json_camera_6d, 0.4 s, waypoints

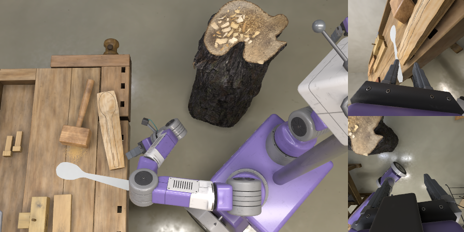R 639 -288 1425, 0 31 95, 98 -18 6, 94. L -168 155 1558, -78 46 43, 43 -12 90, 38. Camera 2371, 0 -31 -95
{"right": {"position": [0.639, -0.288, 1.425], "rotation": [-0.189, -0.934, 0.302, 0.982, -0.180, 0.058], "gripper": 0.094}, "left": {"position": [-0.168, 0.155, 1.558], "rotation": [-0.460, -0.882, 0.102, 0.428, -0.119, 0.896], "gripper": 0.038}}

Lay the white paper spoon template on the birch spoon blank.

{"right": {"position": [0.639, -0.288, 1.425], "rotation": [-0.189, -0.934, 0.302, 0.982, -0.180, 0.058], "gripper": 0.094}, "left": {"position": [-0.147, 0.208, 1.564], "rotation": [-0.619, -0.758, 0.208, 0.162, 0.136, 0.977], "gripper": 0.034}}
